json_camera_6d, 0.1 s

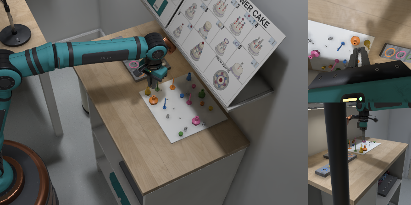R -8 -75 1714, -4 61 79, -82 -48 33, 10. Camera 1415, 4 -61 -79
{"arm": {"position": [-0.008, -0.075, 1.714], "rotation": [-0.576, 0.630, -0.520, -0.816, -0.477, 0.325], "gripper": 0.010}}

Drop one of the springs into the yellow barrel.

{"arm": {"position": [-0.023, -0.096, 1.731], "rotation": [-0.558, 0.647, -0.520, -0.829, -0.466, 0.310], "gripper": 0.000}}
